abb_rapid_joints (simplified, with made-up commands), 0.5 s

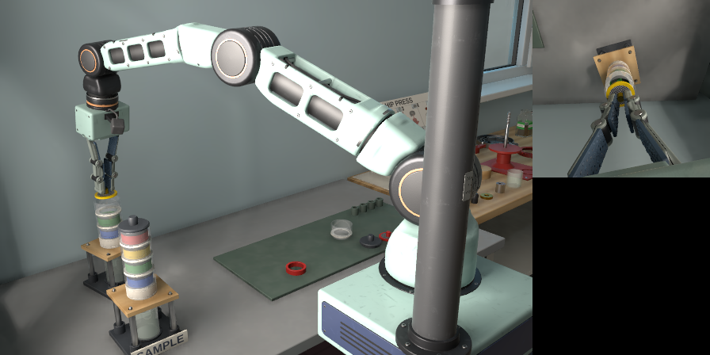R joints -20 58 1 41 -3 71 7, 711 249 1033, 18 4 -98, -25 97 0, 11. Torso joints 388. Base. Camera -412 620 1436, 76 -55 -34, -60 -80 -3
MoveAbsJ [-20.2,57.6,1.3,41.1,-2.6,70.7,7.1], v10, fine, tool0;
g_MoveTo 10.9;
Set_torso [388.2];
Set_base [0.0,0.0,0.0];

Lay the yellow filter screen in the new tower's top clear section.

MoveAbsJ [-20.4,58.4,1.1,41.9,-2.9,69.4,7.2], v30, fine, tool0;
g_MoveTo 8.2;
Set_base [-0.2,-0.2,0.0];
